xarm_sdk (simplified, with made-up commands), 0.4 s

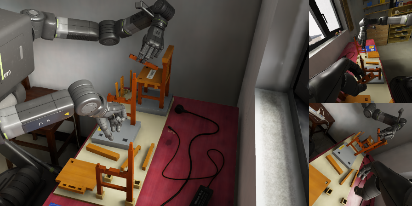R 541 -160 190, 26 1 -97, -2 100 1, 27, tips 15 26 124, 23 67 126, 6 68 126, -10 40 66, -21 39 59. L 518 206 267, -38 -25 -89, -36 92 -11, 13, tips 14 -26 125, 24 -53 124, 5 -53 124, -10 -42 57, -20 -35 60. Base. Camera 830 -885 841, -18 80 -57, 97 25 5
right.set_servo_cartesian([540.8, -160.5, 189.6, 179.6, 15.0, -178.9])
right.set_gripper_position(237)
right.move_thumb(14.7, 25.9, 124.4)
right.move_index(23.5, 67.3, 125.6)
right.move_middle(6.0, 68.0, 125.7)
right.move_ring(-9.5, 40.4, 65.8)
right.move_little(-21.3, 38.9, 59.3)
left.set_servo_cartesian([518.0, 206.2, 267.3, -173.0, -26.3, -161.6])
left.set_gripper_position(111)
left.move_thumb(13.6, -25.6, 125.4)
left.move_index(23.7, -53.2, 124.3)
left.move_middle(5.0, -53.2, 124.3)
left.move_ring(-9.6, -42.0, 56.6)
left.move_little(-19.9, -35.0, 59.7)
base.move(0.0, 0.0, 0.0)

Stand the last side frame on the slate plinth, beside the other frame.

right.set_servo_cartesian([569.2, -253.2, 187.8, 179.8, 12.5, -179.8])
right.set_gripper_position(236)
right.move_thumb(14.8, 25.8, 124.5)
right.move_index(23.4, 67.4, 125.6)
right.move_middle(6.0, 68.1, 125.7)
right.move_ring(-9.5, 40.4, 66.0)
right.move_little(-21.1, 38.9, 59.3)
left.set_servo_cartesian([517.9, 205.9, 267.4, -173.0, -26.3, -161.6])
left.set_gripper_position(2)
left.move_thumb(15.4, -42.6, 121.3)
left.move_index(21.8, -45.0, 120.8)
left.move_middle(5.6, -44.5, 120.0)
left.move_ring(-9.7, -42.0, 56.3)
left.move_little(-19.3, -35.1, 59.9)
base.move(-0.1, 0.0, 0.0)
